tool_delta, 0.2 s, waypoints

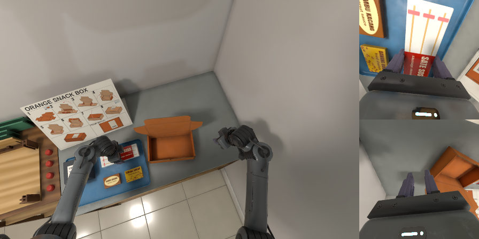R 190 817 231, -20 95 24, -76 0 -65, 30. L -321 939 173, 0 100 0, -32 0 95, 70. Base. Head 12 68. Camera 977, 0 93 38, 100 0 0

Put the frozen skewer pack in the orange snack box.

R500500500 L500500475500500500496 E499500
